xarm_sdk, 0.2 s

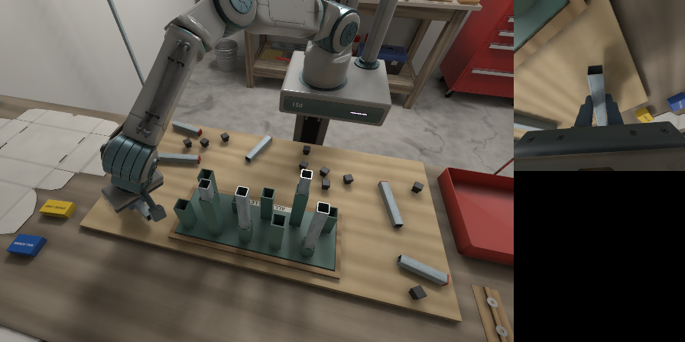R 637 -398 53, -9 -42 -90, 89 -44 11, 20. Base. Camera 873 -30 559, -61 -16 -77, -24 97 -1
arm.set_servo_cartesian([637.5, -397.9, 53.3, 172.8, 24.4, 60.4])
arm.set_gripper_position(151)
base.move(0.0, 0.0, 0.0)

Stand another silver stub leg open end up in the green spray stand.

arm.set_servo_cartesian([628.3, -362.1, 97.1, 161.7, 19.6, 51.5])
arm.set_gripper_position(0)
